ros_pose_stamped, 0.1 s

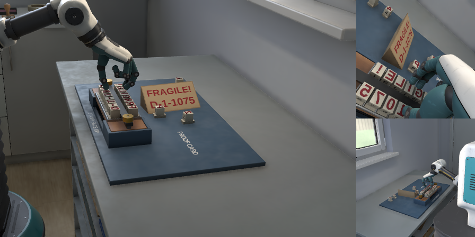R 541 -385 111, 0 0 -100, 99 12 0, 36, tips 14 21 125, 24 72 125, 7 73 125, -10 40 66, -21 39 59. Base. Camera 473 -1571 548, 18 89 -41, 98 -18 5
pose: {position: {x: 0.5415, y: -0.3845, z: 0.1111}, orientation: {x: -0.662, y: -0.749, z: 0.001, w: 0.002}}
gripper: {position: 0.0363}
thumb: {thumb_x: 0.0144, thumb_y: 0.0210, thumb_z: 0.1245}
index: {index_x: 0.0238, index_y: 0.0721, index_z: 0.1250}
middle: {middle_x: 0.0067, middle_y: 0.0726, middle_z: 0.1251}
ring: {ring_x: -0.0099, ring_y: 0.0398, ring_z: 0.0662}
little: {little_x: -0.0210, little_y: 0.0390, little_z: 0.0592}
base: {forward: 0.0000, left: 0.0000, turn_left: 0.000}

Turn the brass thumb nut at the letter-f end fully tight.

pose: {position: {x: 0.5515, y: -0.4431, z: 0.1111}, orientation: {x: -0.694, y: -0.720, z: 0.001, w: -0.002}}
gripper: {position: 0.0362}
thumb: {thumb_x: 0.0146, thumb_y: 0.0211, thumb_z: 0.1246}
middle: {middle_x: 0.0072, middle_y: 0.0723, middle_z: 0.1252}
ring: {ring_x: -0.0099, ring_y: 0.0398, ring_z: 0.0661}
little: {little_x: -0.0207, little_y: 0.0390, little_z: 0.0594}
base: {forward: 0.0001, left: -0.0001, turn_left: 0.000}
